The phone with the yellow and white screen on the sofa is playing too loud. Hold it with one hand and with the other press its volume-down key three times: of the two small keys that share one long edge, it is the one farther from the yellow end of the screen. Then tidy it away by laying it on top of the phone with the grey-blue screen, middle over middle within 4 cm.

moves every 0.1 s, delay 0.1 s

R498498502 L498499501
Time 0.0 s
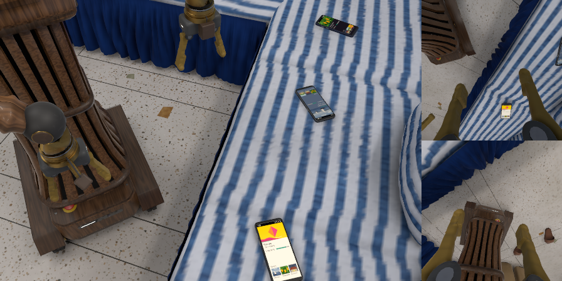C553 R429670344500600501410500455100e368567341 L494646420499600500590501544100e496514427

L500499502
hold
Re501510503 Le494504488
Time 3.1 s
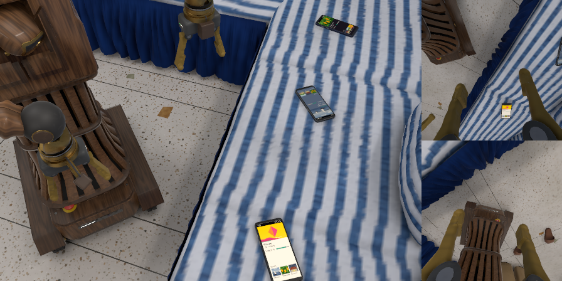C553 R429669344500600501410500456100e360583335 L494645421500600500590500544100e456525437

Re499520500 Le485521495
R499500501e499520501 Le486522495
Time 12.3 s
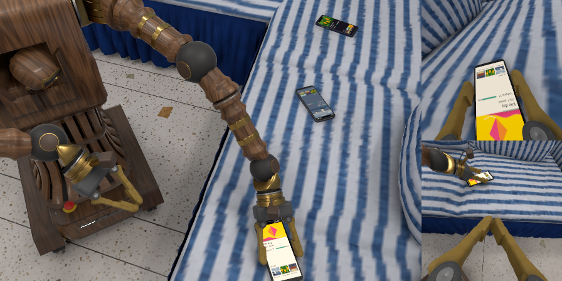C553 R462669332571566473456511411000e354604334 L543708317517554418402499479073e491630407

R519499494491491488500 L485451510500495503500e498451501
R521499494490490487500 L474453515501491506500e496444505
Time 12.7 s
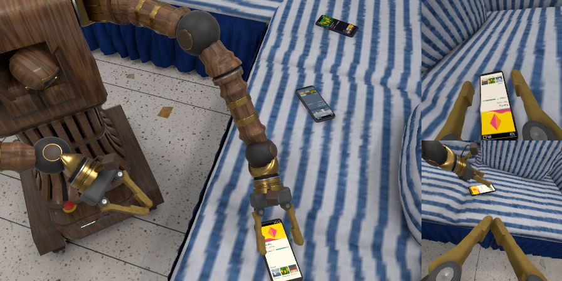C553 R469669329581553475467507406000e354612332 L539692318521555419404496473067e492610409

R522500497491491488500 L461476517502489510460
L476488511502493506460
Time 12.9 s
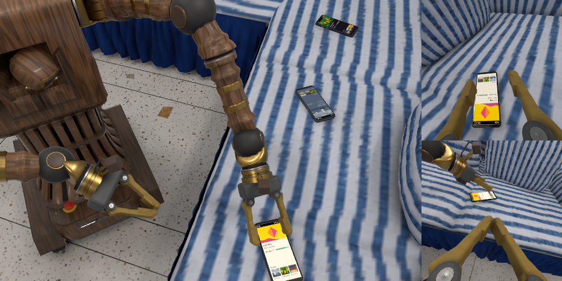C553 R473669328587544478474503404000e354619331 L533686322524557421407490465061e489598410

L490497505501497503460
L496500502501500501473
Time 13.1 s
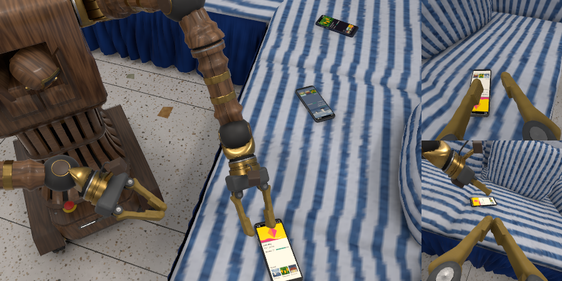C553 R477669327590539480478500402000e355624331 L528682324526559423410486459027e484591409

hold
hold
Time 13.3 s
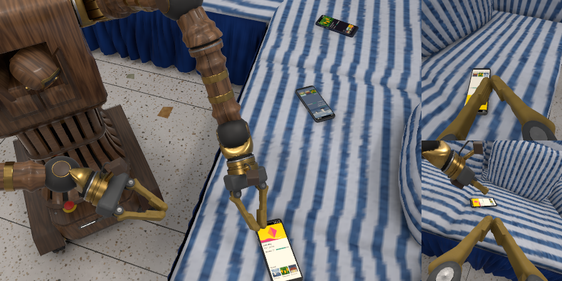C553 R477669327590538480478500402000e355625331 L527683324526559424410486459000e484591409

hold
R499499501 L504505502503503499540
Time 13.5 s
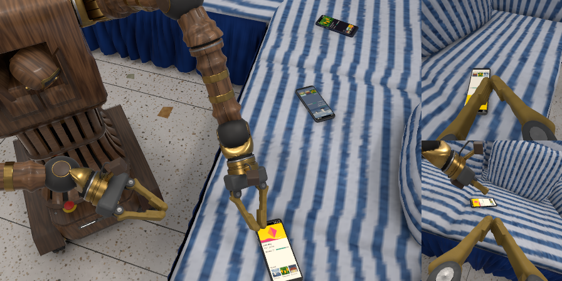C553 R477669327590538480478500402000e354625331 L527683324525559424410486459000e484591409

L507513502507507498540
L505519503509509499540e544545532
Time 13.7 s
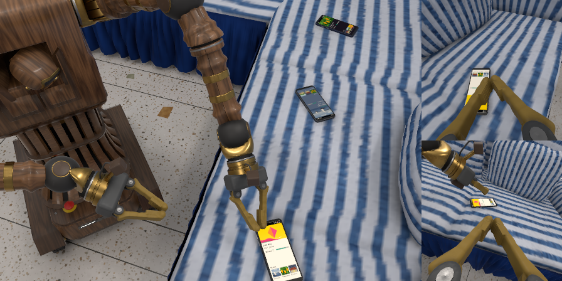C553 R477669327590538480478500402000e354625331 L527683324525560424409487460001e485591409

L508512503507508498540e550556544
L514505503504505496540e546565546
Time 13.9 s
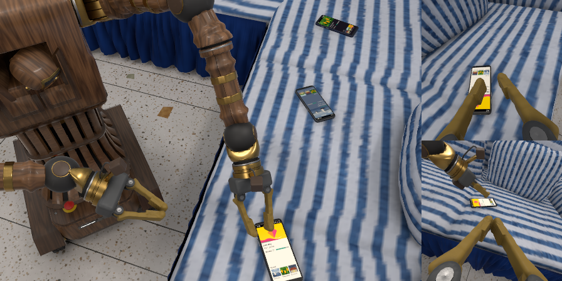C553 R477669327590538480478500402000e354625331 L529687324520565427407489465034e491596414

L518501505504504496540e534566539
L518502507504504496531e521560524
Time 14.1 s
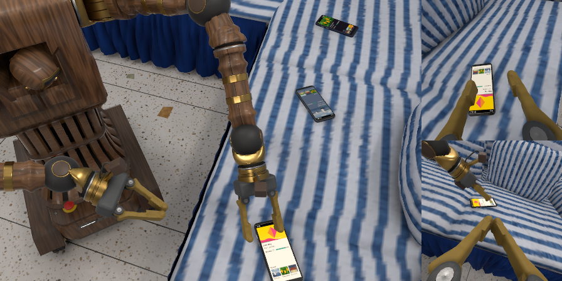C553 R477669327590538480478500402000e354625331 L531689324519567428406492468068e500605422

L515505507505506497500
L513508504506507497500
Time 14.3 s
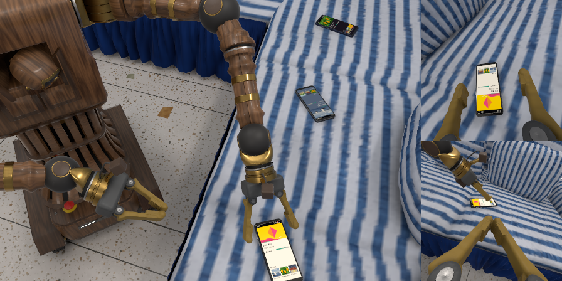C553 R477669327590538480478500402000e354625331 L536690324519569430405496470099e505615429

L510508502505506498500
hold
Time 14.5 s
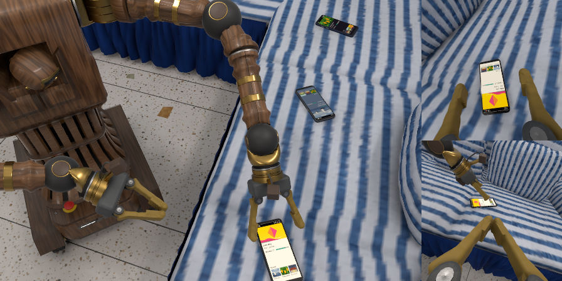C553 R477669327590538480478500402000e354625331 L539691325518571432404499474099e506620430

L499500501
L497498501500501499500
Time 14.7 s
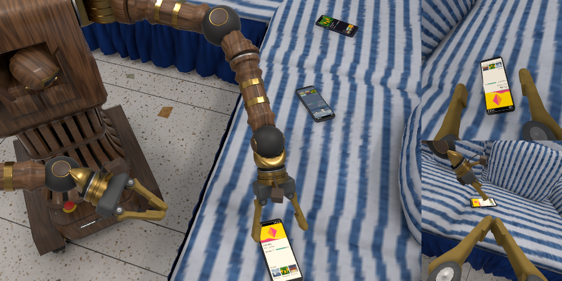C553 R477669327590538480478500402000e354625331 L541693325516573433403500476099e505623430

hold
hold
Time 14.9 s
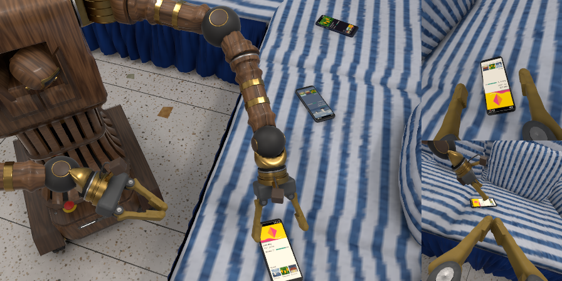C553 R477669327590538480478500402000e354625331 L541693325516573433403500477099e505624430

hold
hold
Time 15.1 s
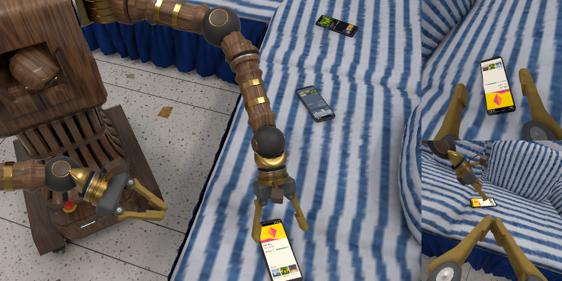C553 R477669327590538480478500402000e354625331 L541693325516573433403500477099e505624430

hold
hold
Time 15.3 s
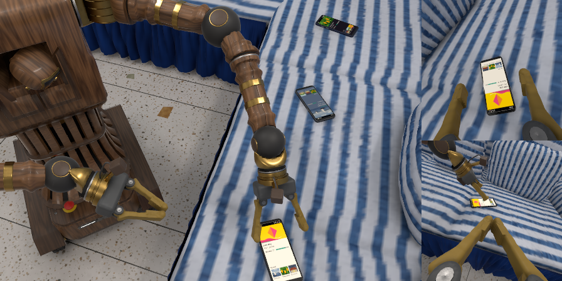C553 R477669327590538480478500402000e354625331 L541693325516573433403500477099e505624430

hold
L499508496
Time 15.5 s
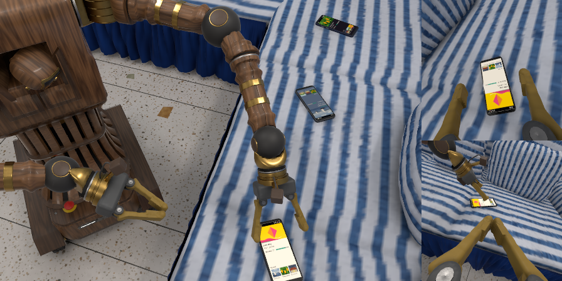C553 R477669327590538480478500402000e354625331 L541693325516573433403500477099e505624430

L500519490
L501531484
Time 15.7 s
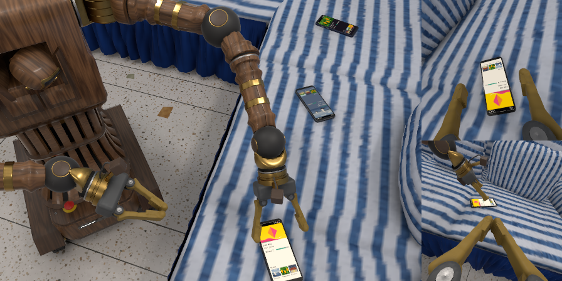C553 R477668327590538480478500402000e354625331 L541693324516572433403500477099e505624429

L501535483499501500500
L500532487
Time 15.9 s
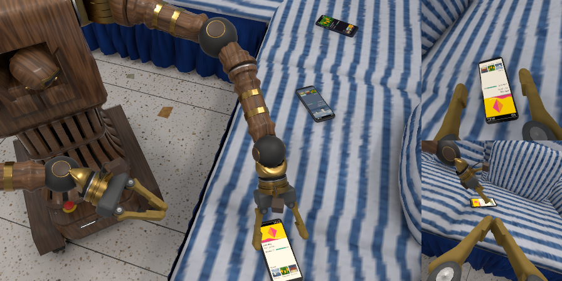C553 R477669327590538480478500402000e354625331 L542699321515573433403500478099e503630424

L499525493500500500500
L497513499
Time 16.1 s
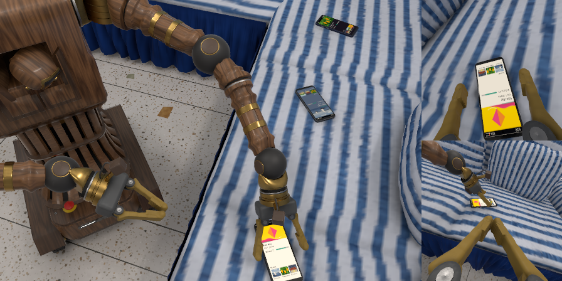C553 R477669327590538480478500402000e354625331 L542706317514573433402499479099e498638418

L496504502
hold
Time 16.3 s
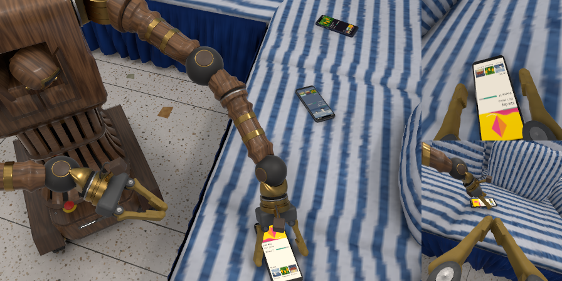C553 R477669327590538480478500402000e354625331 L543709316514573433402499479099e495642415

hold
hold
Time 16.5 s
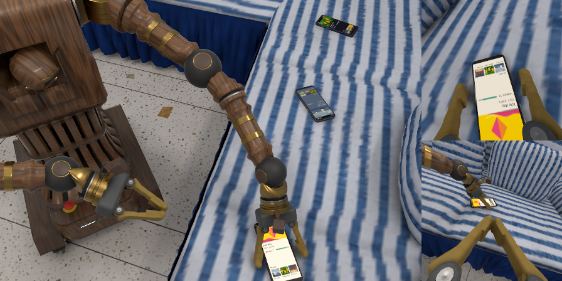C553 R477669327590538480478500402000e354625331 L543710316515573433402499478099e494643414

hold
hold
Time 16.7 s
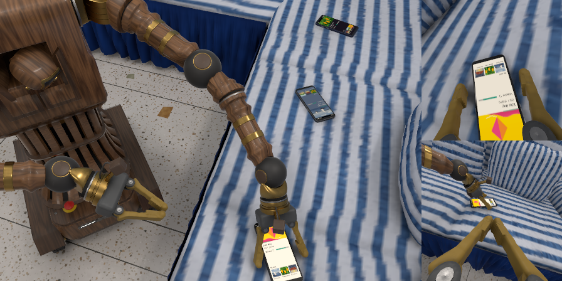C553 R477669327590538480478500402000e354625331 L543710316515573433402500478099e494643414

hold
L494495505
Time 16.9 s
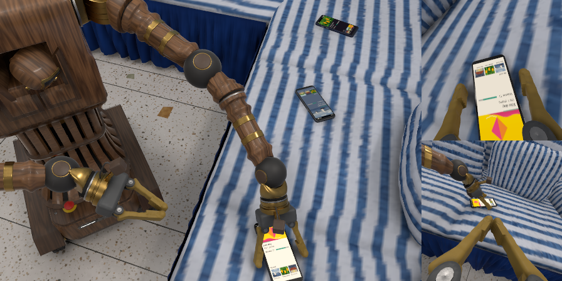C553 R477669327590538480478500402000e354625331 L543710316515573433402500478099e494643414

hold
hold
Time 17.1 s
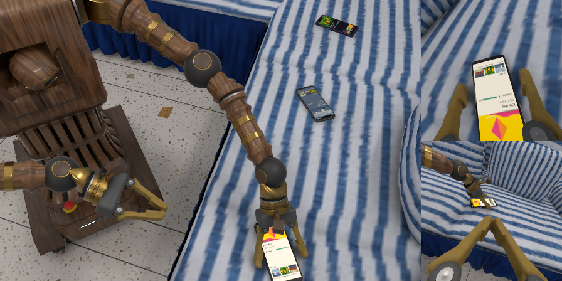C553 R477669327590538480478500402000e354625331 L543710316515573433402500478099e495642414

hold
L496496505500500500460
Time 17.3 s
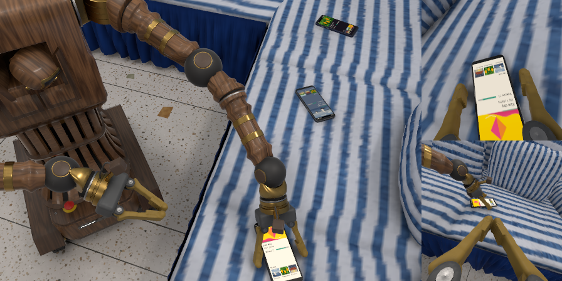C553 R477669327590538480478500402000e354625331 L543710316515573433402500478099e495642414

L496496505500500500460
L495497505500500500460
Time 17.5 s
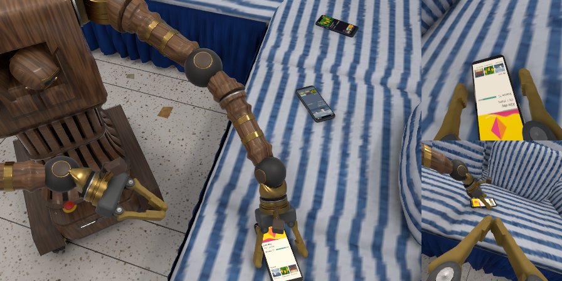C553 R477669327590538480478500402000e354625331 L543710316515573433402500478097e495642414

L494497505500500500460
L494497505500500500490
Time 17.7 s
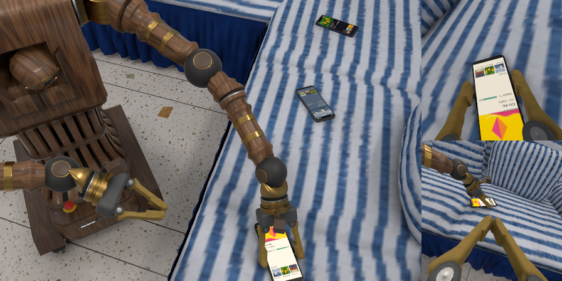C553 R477669327590538480478500402000e354625331 L543709316515573433402500478074e495642414

L494497505500500500490
L494497505500500500490
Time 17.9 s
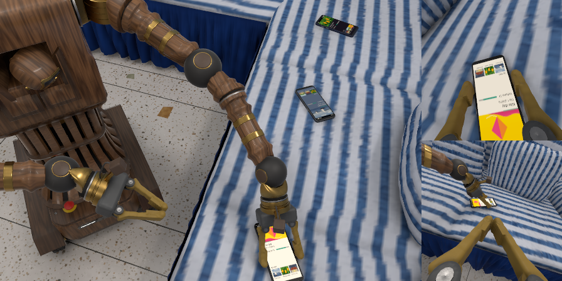C553 R477669327590538480478500402000e354625331 L543709316515573433402500478073e495642414

hold
hold
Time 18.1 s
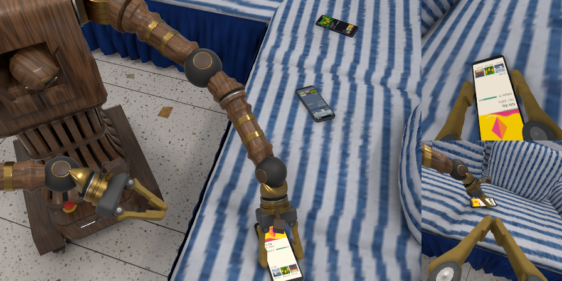C553 R477669327590538480478500402000e354625331 L543709316515573433402500478073e495642414

hold
hold
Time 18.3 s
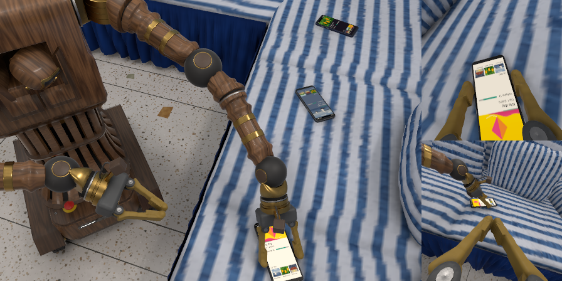C553 R477669327590538480478500402000e354625331 L543709316515573433402500478073e495642414

R500499501499499499500 L495485504
R501499500498498498500 L494471504
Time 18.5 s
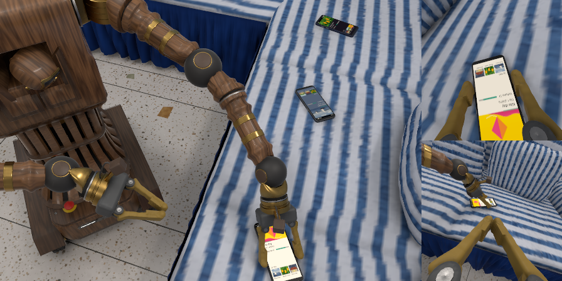C553 R477669327590538480478500402000e354625331 L543709316515573433402500478073e495642414

R503499499497496497500 L491453506499497500500
R505499499497494496500 L484446510500495502500
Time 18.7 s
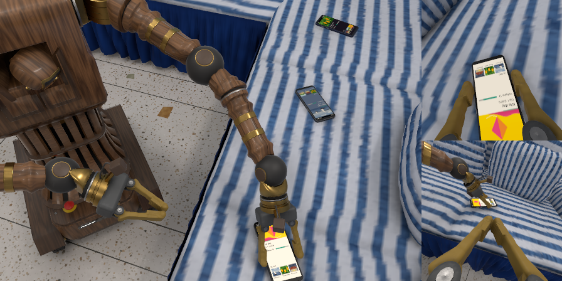C553 R477669327591537480479499402000e354626331 L543706316515573433402499478073e497639416

R510500499496493495500 L474449515500491506500
R515501501496493494500 L465456520501487509500
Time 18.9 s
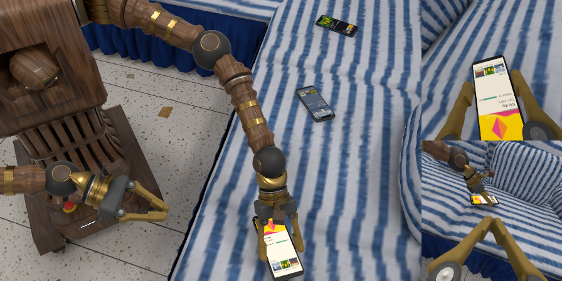C553 R478669327592534483482498402000e354627331 L541697317516573433403499475073e501630421

R521504503496494495500 L459464523501485511500
R524506505497496496500 L456469525502484512500
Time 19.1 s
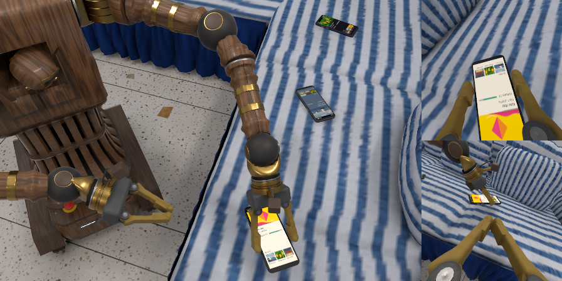C553 R481669327594531486487496401000e355631332 L535689320517573434405494468073e503619425

R524506507 L456471525502483512500e493458504
R521505507 L458473524502483512500e491464503
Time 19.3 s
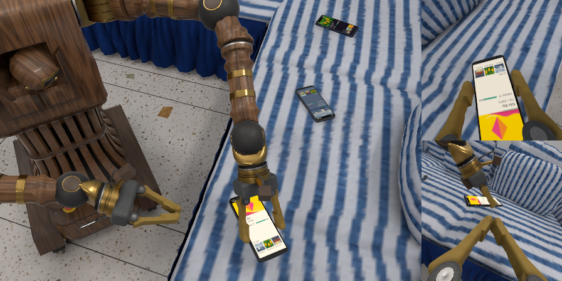C553 R486670327595528489490494401000e359634334 L528684324518575436410487459073e503609429

R516503506 L464477521501486510500
R511502505500500500500 L472483516501490507500
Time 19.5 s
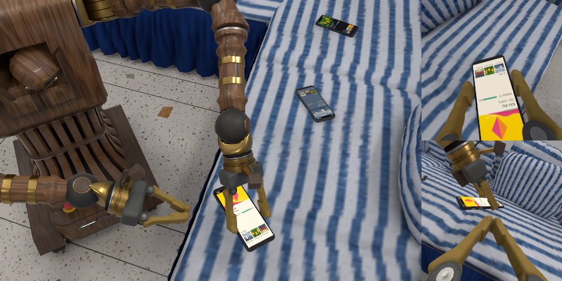C553 R490671328596527489491494401000e363636337 L520679328519577439416481450073e502600431

L483489510501494504500
R501500503
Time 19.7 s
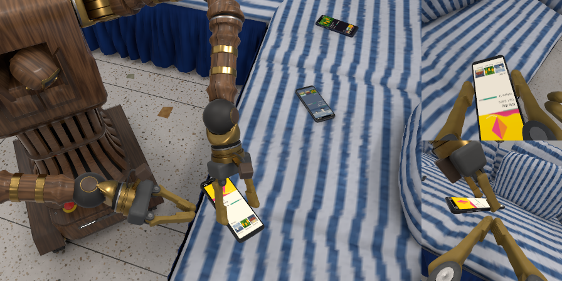C553 R492672329596527489491494401000e366636338 L515676331519578441421477444073e501596433

hold
hold
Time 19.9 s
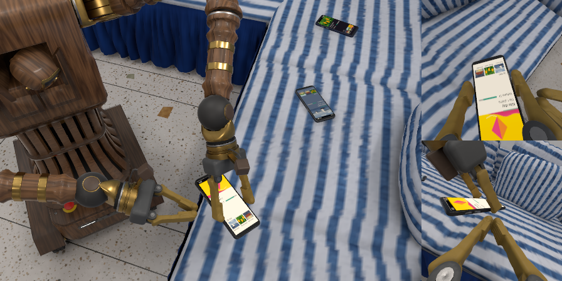C553 R493672329596527489491494401000e366636339 L513675332519579442422476442073e501595434

hold
hold
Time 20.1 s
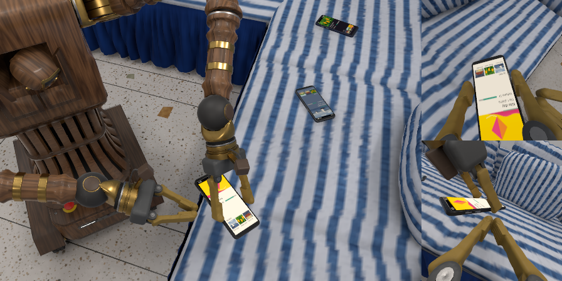C553 R493672329596527489491494401000e366637339 L513675332519579442422476442073e501595434

hold
L498499502
